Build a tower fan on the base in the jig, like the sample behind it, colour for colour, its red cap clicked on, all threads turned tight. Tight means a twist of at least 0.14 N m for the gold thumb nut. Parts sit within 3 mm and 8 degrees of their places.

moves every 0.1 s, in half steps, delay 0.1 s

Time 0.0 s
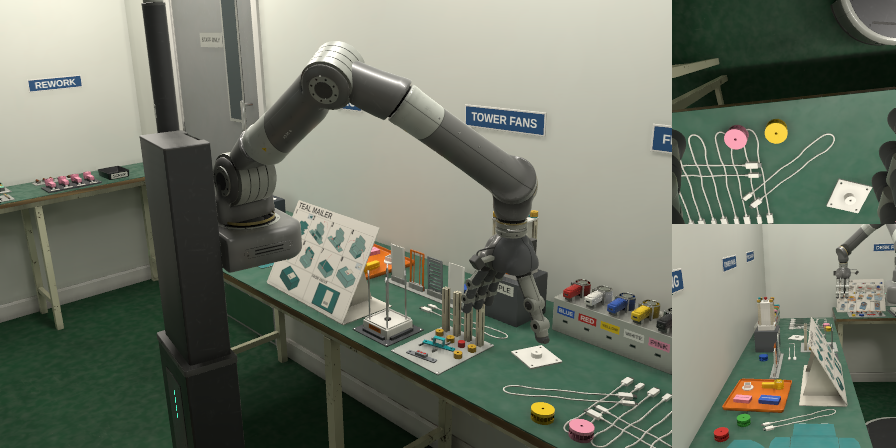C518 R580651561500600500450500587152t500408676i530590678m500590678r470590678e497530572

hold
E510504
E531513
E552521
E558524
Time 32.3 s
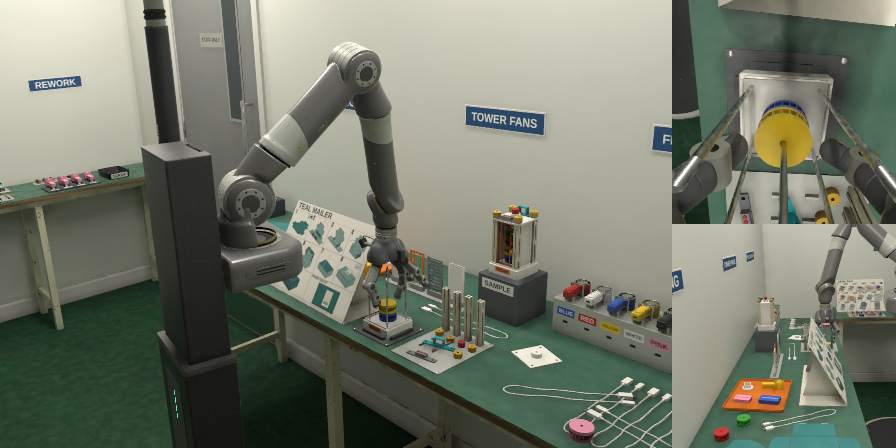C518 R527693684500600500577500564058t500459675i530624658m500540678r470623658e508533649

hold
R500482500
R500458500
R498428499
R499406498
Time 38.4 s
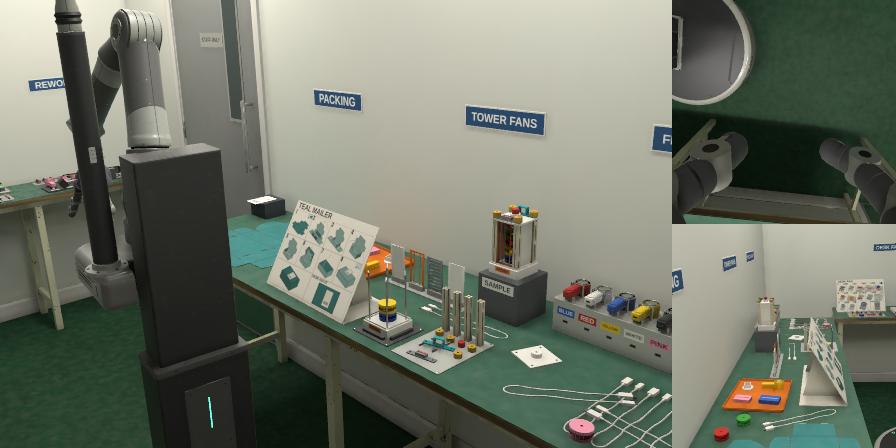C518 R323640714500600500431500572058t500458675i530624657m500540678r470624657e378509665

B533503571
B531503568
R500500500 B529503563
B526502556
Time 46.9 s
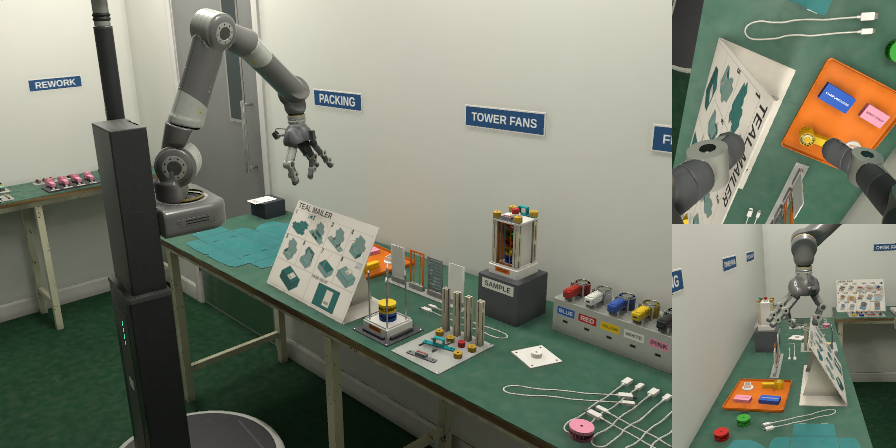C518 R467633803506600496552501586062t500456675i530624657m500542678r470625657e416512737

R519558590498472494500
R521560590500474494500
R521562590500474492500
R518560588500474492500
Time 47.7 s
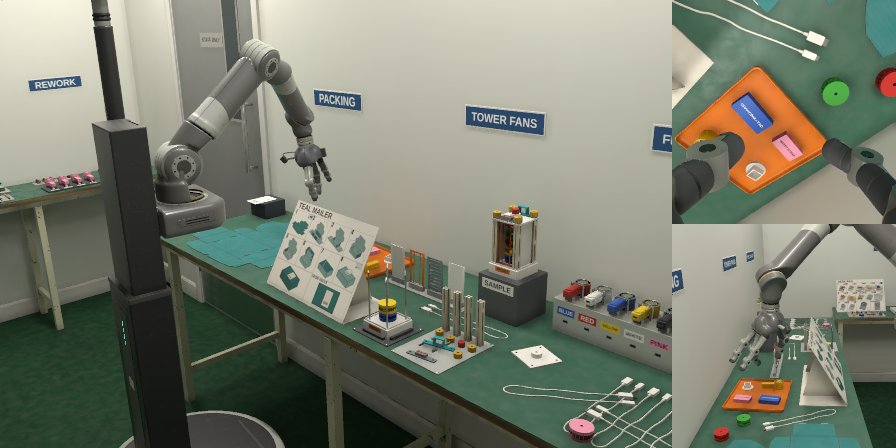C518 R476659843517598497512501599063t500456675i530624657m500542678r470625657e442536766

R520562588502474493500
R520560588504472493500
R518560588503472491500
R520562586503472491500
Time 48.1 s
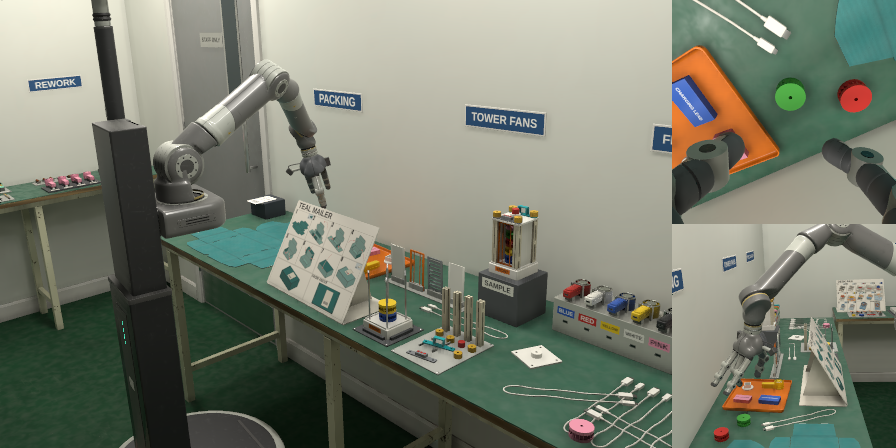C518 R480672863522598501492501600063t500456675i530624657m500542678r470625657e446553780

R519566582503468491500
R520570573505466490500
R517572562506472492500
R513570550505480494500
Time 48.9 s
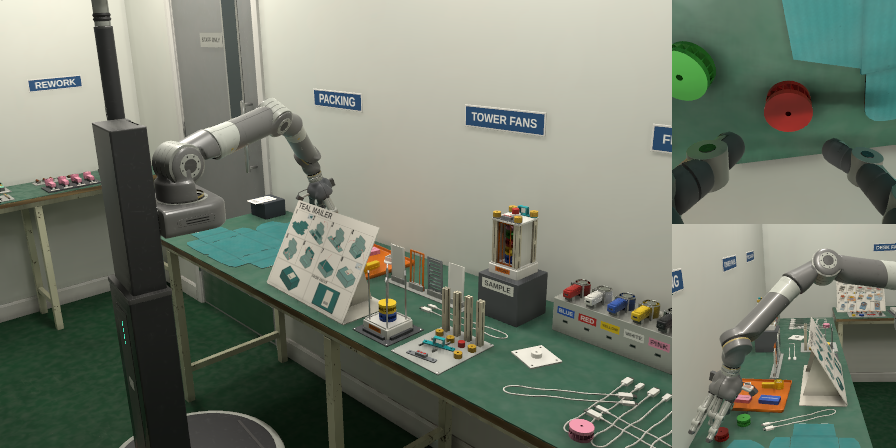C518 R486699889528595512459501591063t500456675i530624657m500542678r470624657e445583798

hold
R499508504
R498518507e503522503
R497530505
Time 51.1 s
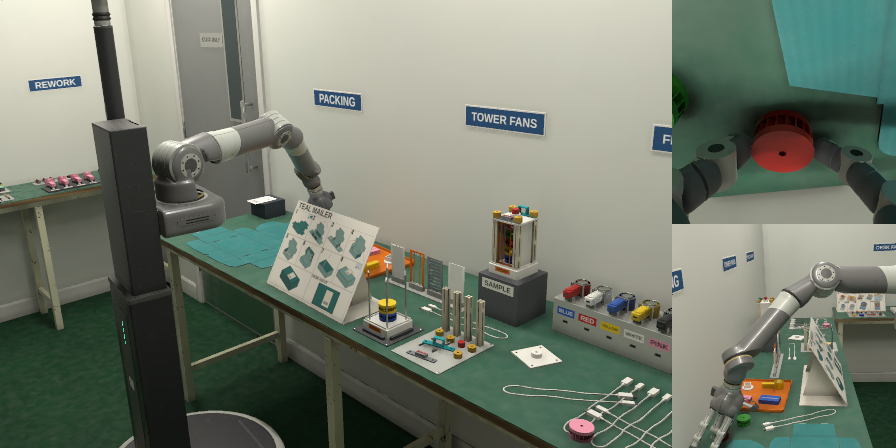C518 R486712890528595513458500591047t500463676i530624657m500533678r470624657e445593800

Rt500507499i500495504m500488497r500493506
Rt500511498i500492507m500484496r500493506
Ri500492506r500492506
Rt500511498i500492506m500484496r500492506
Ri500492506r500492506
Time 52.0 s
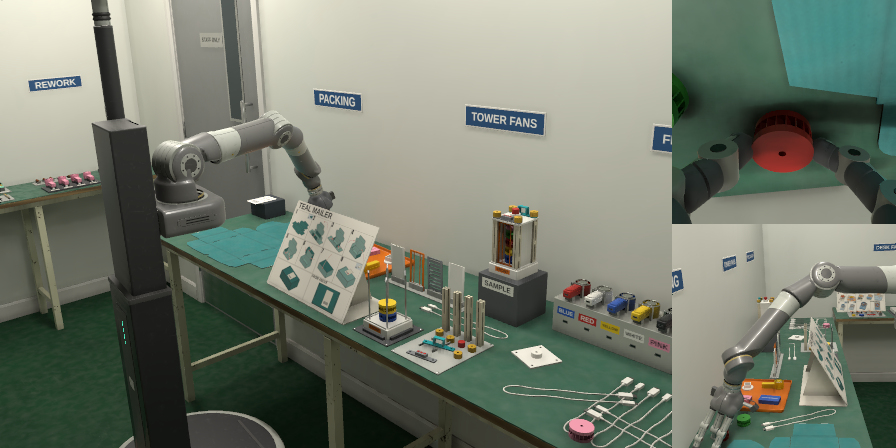C518 R486712890528595513458500591044t500464676i530609669m500531678r470609669e445593800

R500472500i500493504r500492504
R503448495500506500500i500494503
R502426487500516500500i500495502
R506416471500524500500r500497501
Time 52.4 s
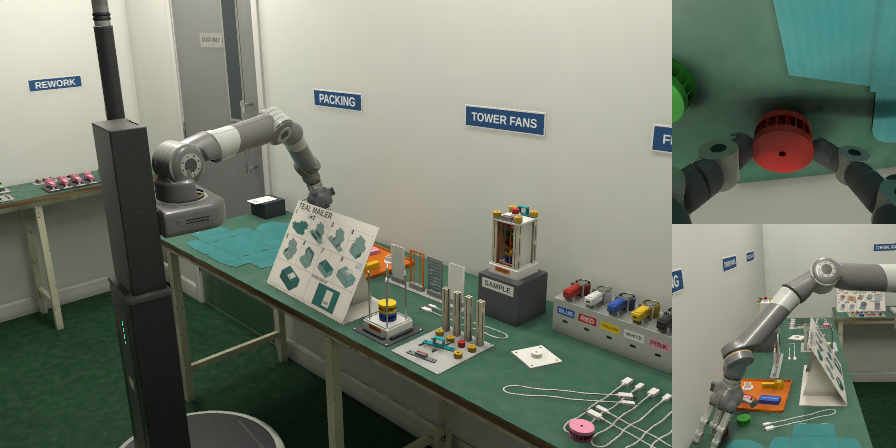C518 R486706889529595512460500592044t500464676i530599674m500531678r470598675e445588800

R508418452500530500500i500497501r500497501
R514426435499532502500e509426462
R517436424499534502500e508430458
R518446415498536501500e505432455
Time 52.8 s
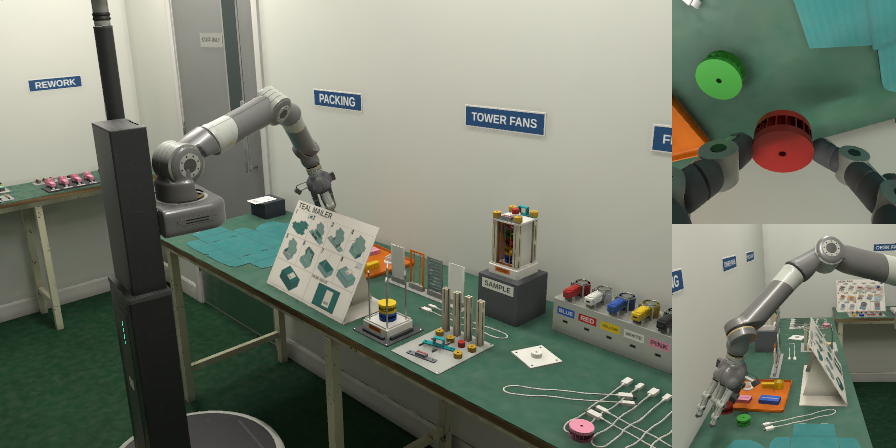C518 R488688880531595507480499598044t500464676i530595676m500531678r470595676e445571793

R518452409498534501500e506436452
R519456404498532501500e505438448
R520460402498532501500
R518462402498530501500
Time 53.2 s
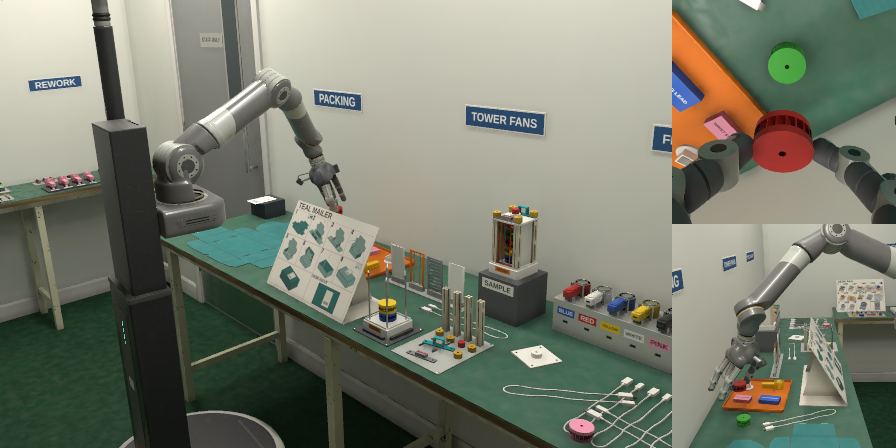C518 R492677860531595499506499600044t500464676i530595676m500531678r470595676e447555782

R518462402498530501500
R520462402499530502500
R520462402499530502500
R520462402498530501500
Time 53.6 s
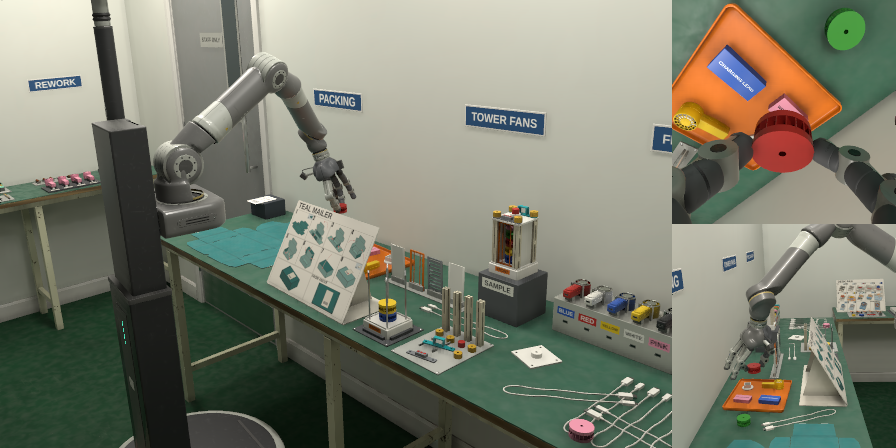C518 R496669838530595492528499596043t500464676i530595676m500531678r470595676e445543771

R521460404498530501500e493462448
R519460404498530501500e492464446
R520462402498530501500
R521462404498530501500
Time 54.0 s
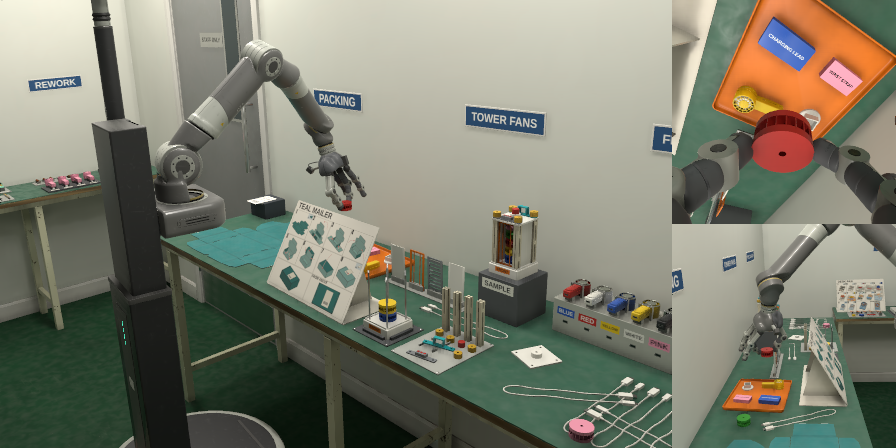C518 R500660816527595485549499587043t500464676i530595676m500531678r470595676e443533758

R521460404498530501500
R521462404499530502500
R521462404501530502500
R521460404500530500500
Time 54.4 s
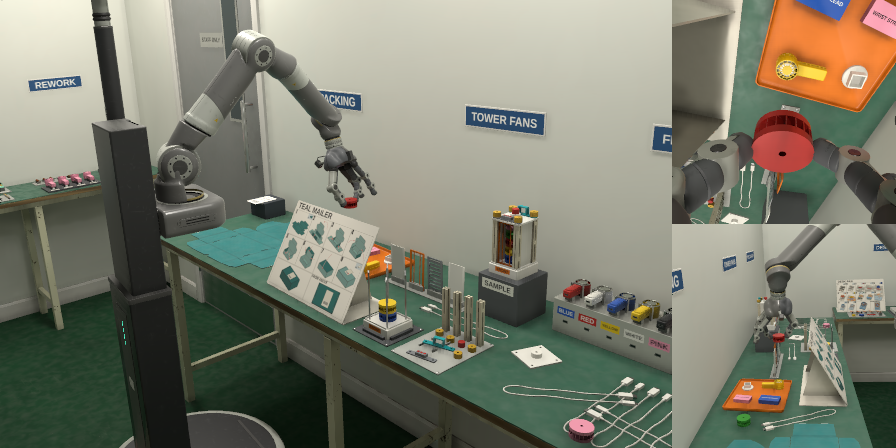C518 R505651795523595479568500573043t500464676i530595676m500531678r470595676e439526748

R518460402498530501500
R518462402498530501500
R521462404498530501500e485486463
R521462404498530501500
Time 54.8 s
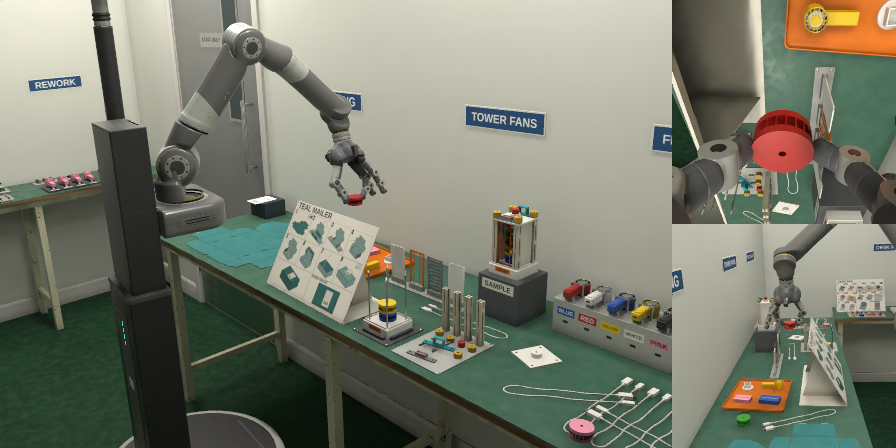C518 R509643773518595475583499556043t500464676i530595676m500531678r470595676e433521740

R521462404500530500500
R521460404500530500500
R521460404498530501500
R521462404498530501500
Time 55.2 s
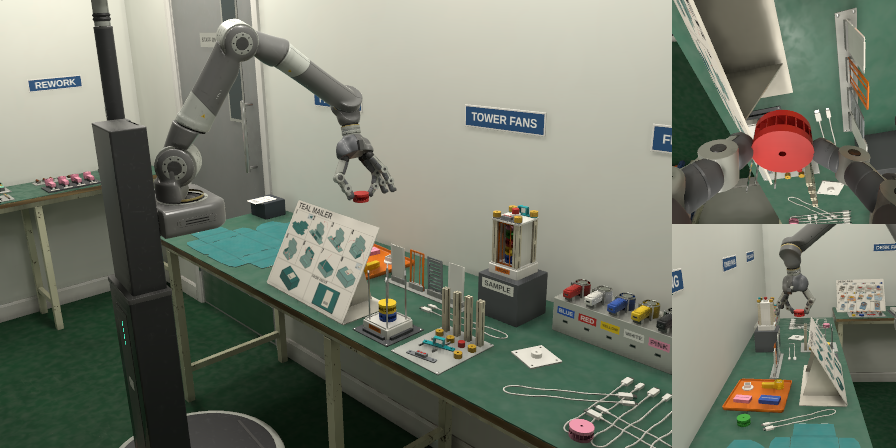C518 R513634751511595472594500535043t500464676i530595676m500531678r470595676e430518732

R521464404498528501500
R521462404500528500500
R520460402500530500500
R520460402498530501500e508506472
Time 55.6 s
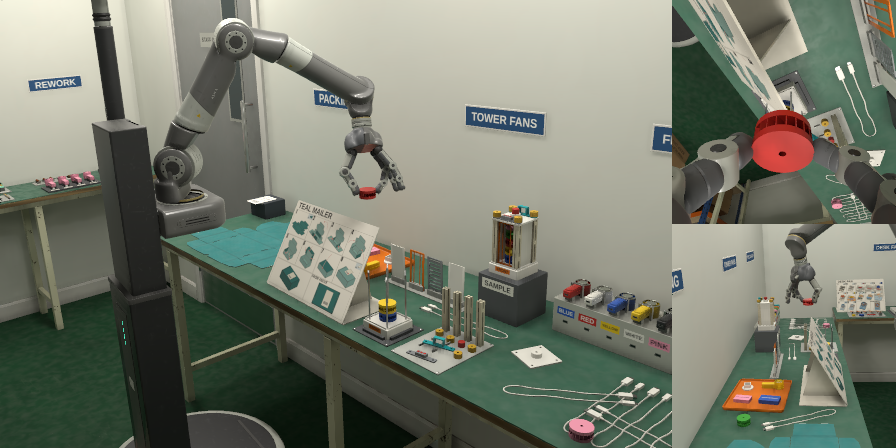C518 R518625730504595470599500514043t500464676i530595676m500531678r470595676e429517727

R521462404498530501500e514508471
R521468404500532500500
R520476402500532500500
R518492409498534501500
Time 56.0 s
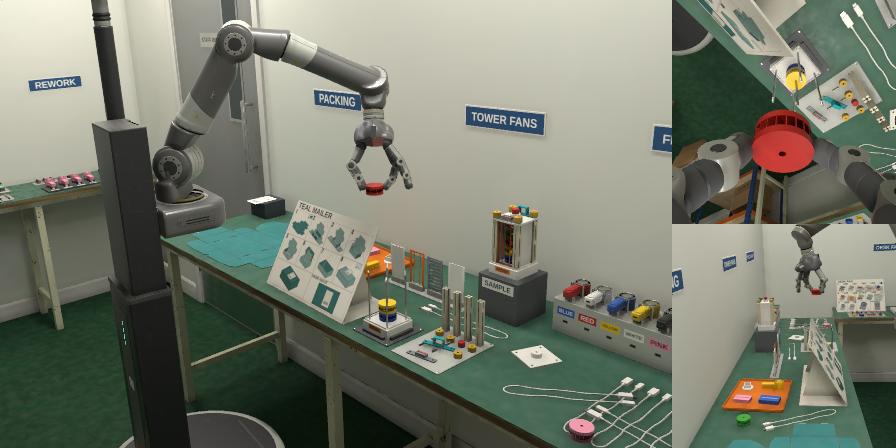C518 R522617708497595470599500489043t500464676i530595676m500531678r470595676e432519721

R517510419498536501500
R516534435498536501500
R512556448498536499500
R507576462499536498500
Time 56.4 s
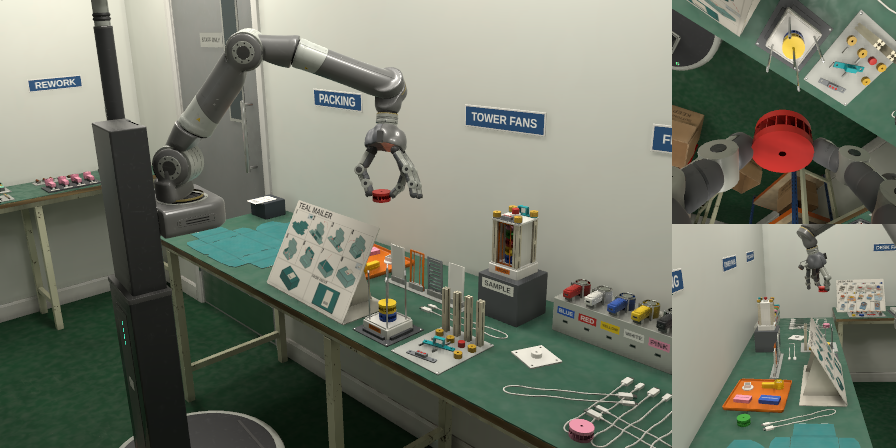C518 R526619690488595472593501463043t500464676i530595676m500531678r470595676e440525716

R506590477500534500500
R503602489500532500500e545546482
R503606497499530498500e541546483
R499600498499528498500e538546486
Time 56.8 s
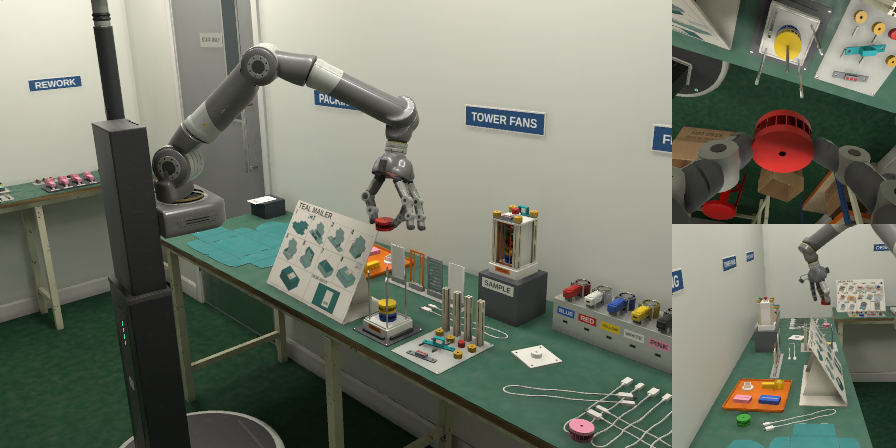C518 R527636684481595475581501442043t500464676i530595676m500531678r470595676e450535712

R500592500499526498500
R500574500499520498500
R500548500500512500500
R500522500500506500500
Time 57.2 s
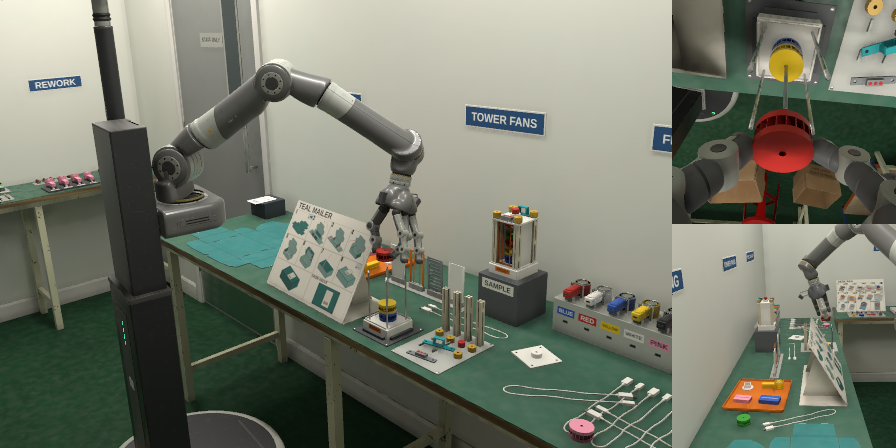C518 R527659684476595479566500425043t500464676i530595676m500531678r470595676e458545710

R501508502
hold
hold
hold
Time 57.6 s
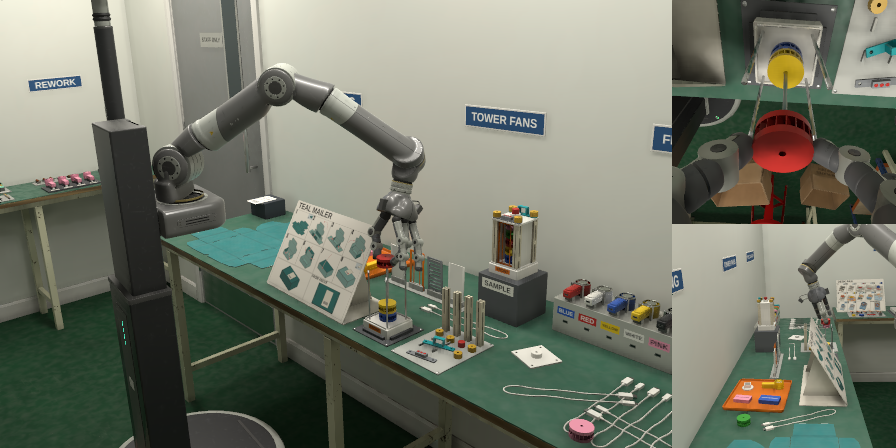C518 R527662684476595480564500423043t500464676i530595676m500531678r470595676e460547710

R500502500
R500506500
R502508499
R502508499
R502508499
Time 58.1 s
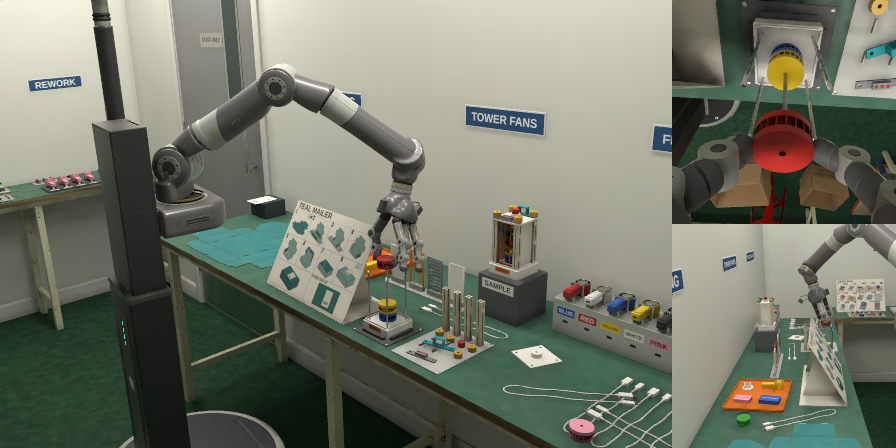C518 R527663684476595480564500423043t500464676i530595676m500531678r470595676e460548710

R500508500
R500510500
R500510500
R500510500
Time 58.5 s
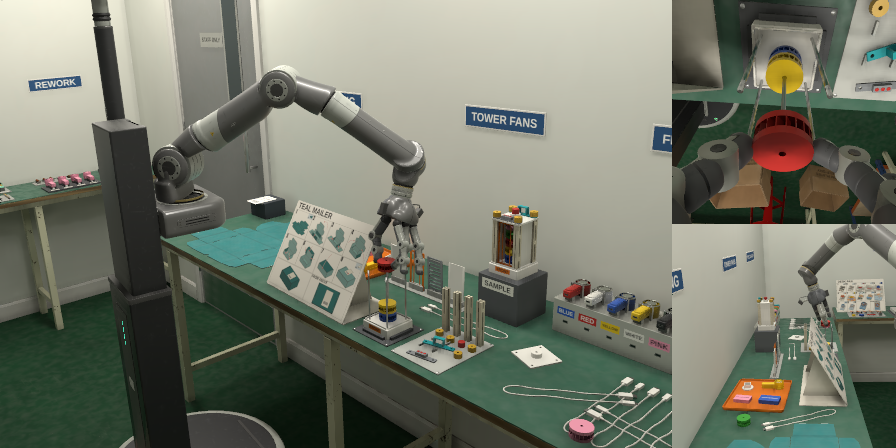C518 R528665684476595480564500423043t500464676i530595676m500531678r470595676e461549710

R500510500
R498508499
hold
hold
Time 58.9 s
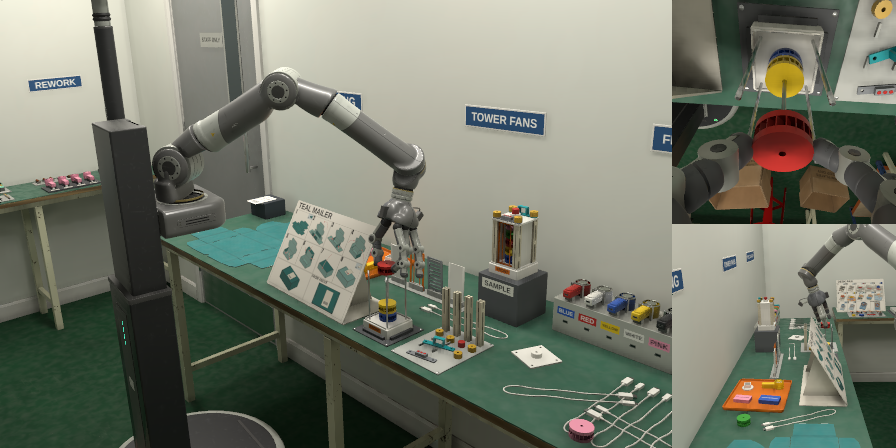C518 R528668684476595480564500423043t500464676i530595676m500531678r470595676e461550710

R500498500
hold
R500508500
R500522500
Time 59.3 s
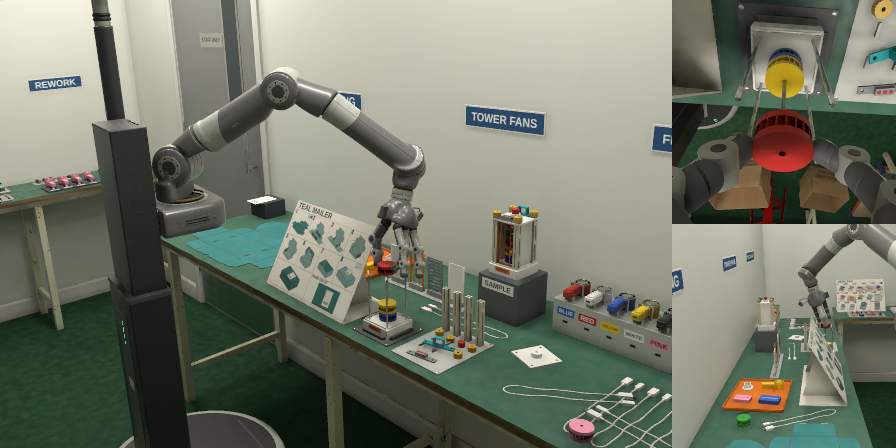C518 R528668684476595480564500423043t500464676i530595676m500531678r470595676e461550710

R500542500
R500562500
R500570500
R500566500e515536489
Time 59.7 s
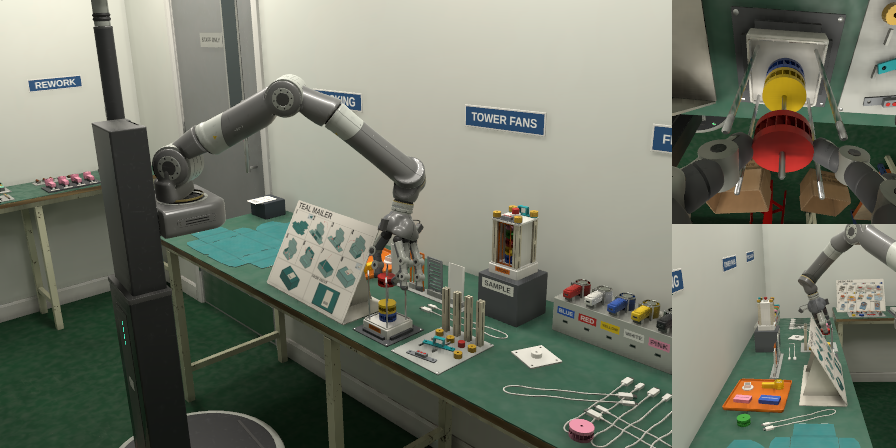C518 R528678684475595480564500423043t500464676i530595676m500531678r470595676e464555709

R498552501
R499534498
R500518500
hold
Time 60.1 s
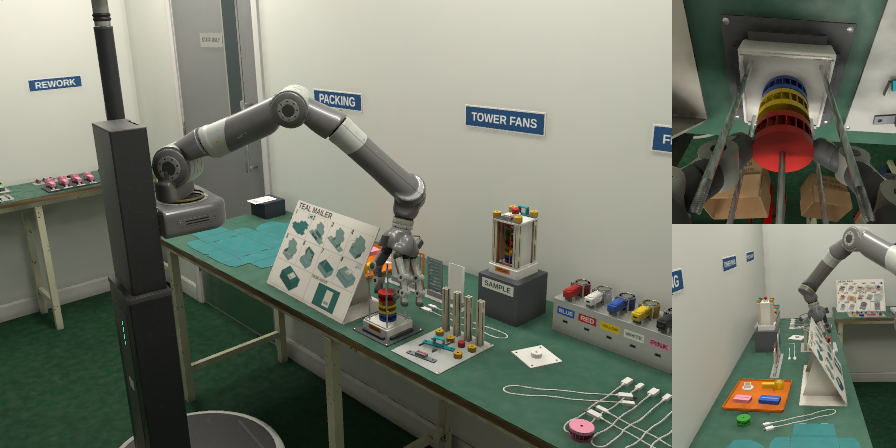C518 R528688684475595480564500423043t500464676i530595676m500531678r470595676e467562708

hold
R498500501
hold
Rt500506499m500492498
Rt500499500m500499500
Rt500498500m500501500
Rt500497500m500502500
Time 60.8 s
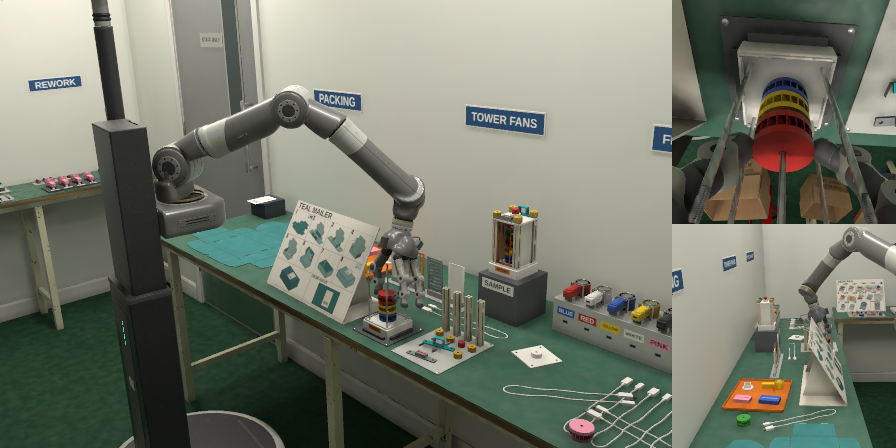C518 R528689684476595480564500423046t500464676i530595676m500532678r470595676e468562708

R499500498t500496500m500503500
Rt500494500i500509496m500507500r500509496
Rt500496500i500517491m500506500r500519490
Ri500517490r500520488
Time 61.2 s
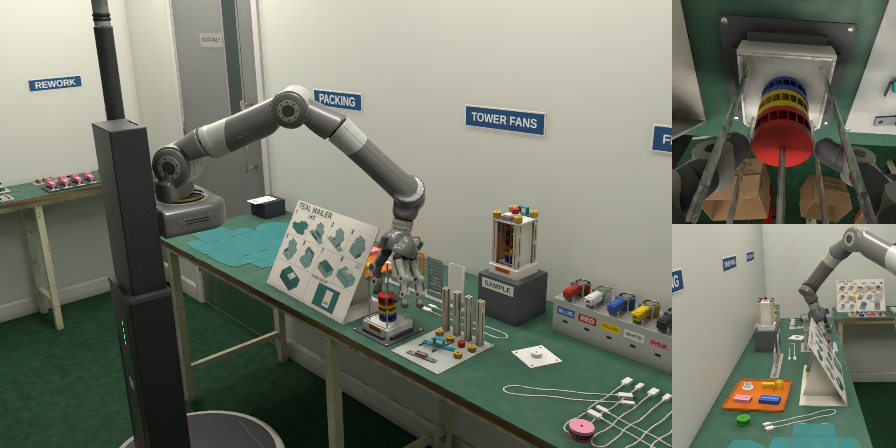C518 R528689684476595480564500423053t500460676i530597675m500536678r470596675e468562708

Ri500516489r500516489
Ri500514489r500513490
Ri500511492r500509493
Ri500507495
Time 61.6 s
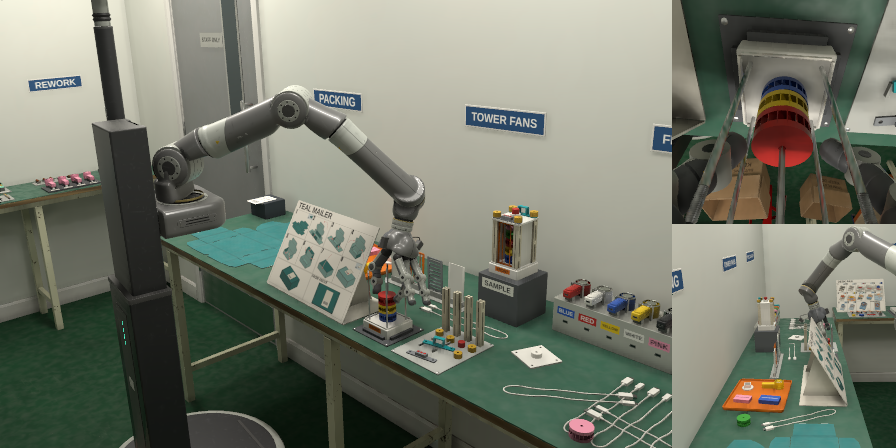C518 R528689684476595480564500423059t500458676i530620661m500540678r470621660e468562708

Rr500503498
hold
Ri500500499
R500488500t500498500m500502500
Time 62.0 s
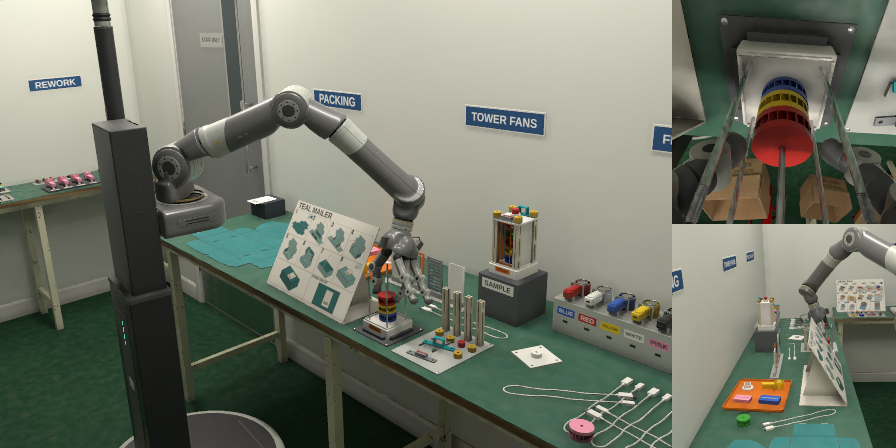C518 R528689684476595480564500423059t500458676i530623658m500540678r470624658e468562708

R500468500i500503497r500502498
R500440500501504498500m500502500r500502498
R500412500501512498500i500505496
R500396500501516498500i500505496
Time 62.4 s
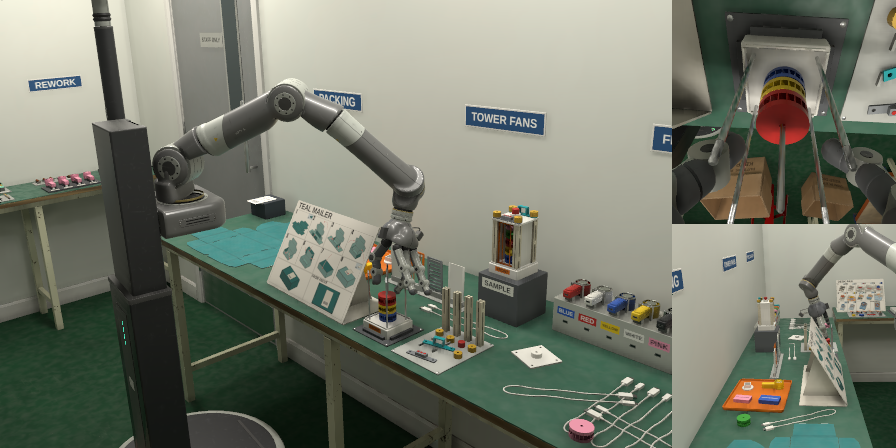C518 R528679684477595481562500422062t500457676i530622660m500541678r470623659e465557708

R500390500501516498500i500503497r500503497
R499390502502518499500i500500499e468452499
R498392507504520499500i500501499
R496396520504520499500i500503497
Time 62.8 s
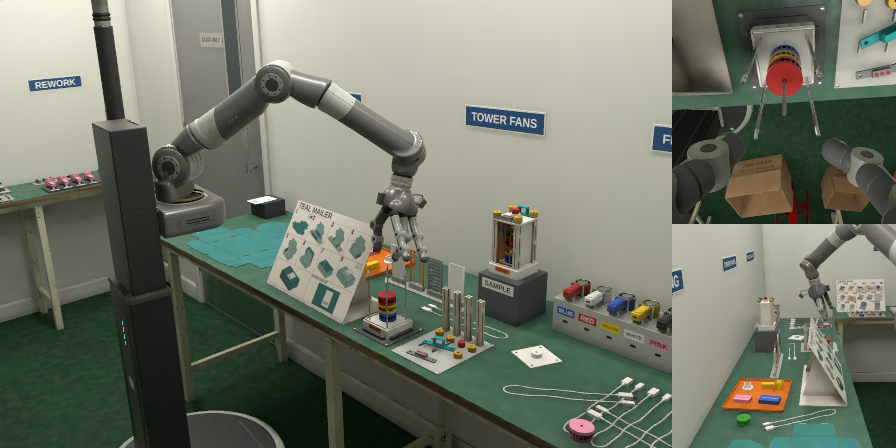C518 R528655684477596485551499414062t500456676i530622660m500542678r470623659e458545709

R491402540501522498500
R486416563501524498500
R481438583501524498500
R478462594501522498500
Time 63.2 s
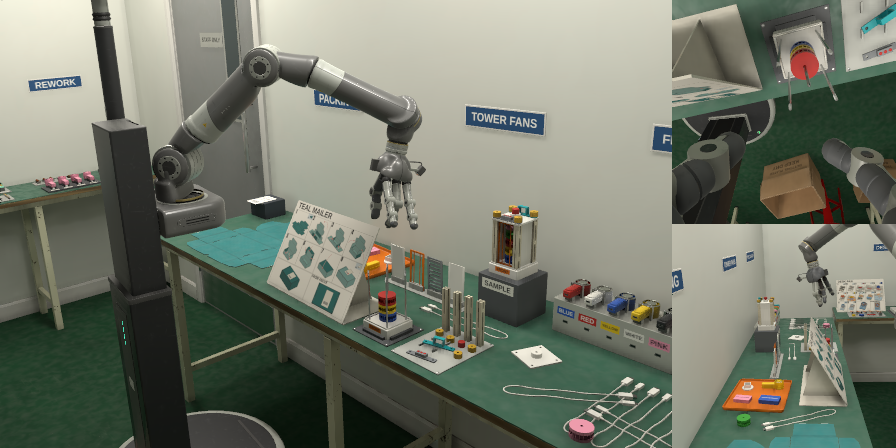C518 R525635695478597491535499406062t500456676i530622659m500542678r470622659e450534713

R479484603501520498500
R478498607501518498500e478480530
R476506608501518498500
R476508606501516498500
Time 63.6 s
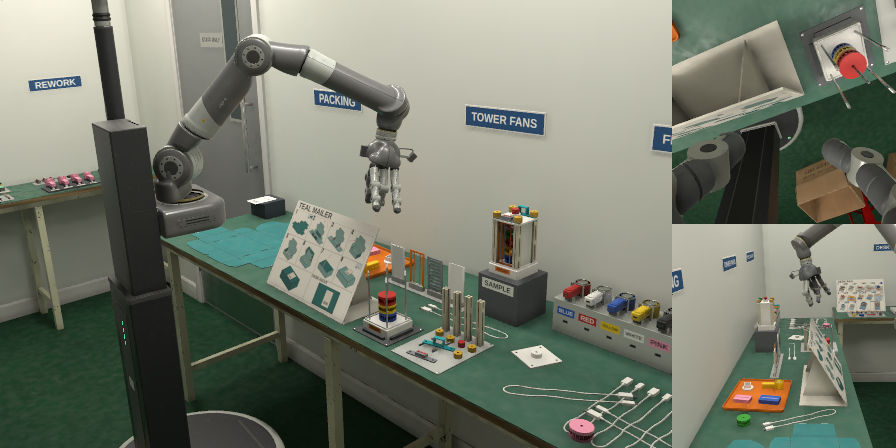C518 R520632718479598495520499402062t500456676i530622659m500542678r470622659e444528721

R476508608503516497500
R478510607503516497500
R478510607501516498500
R476510608501518496500
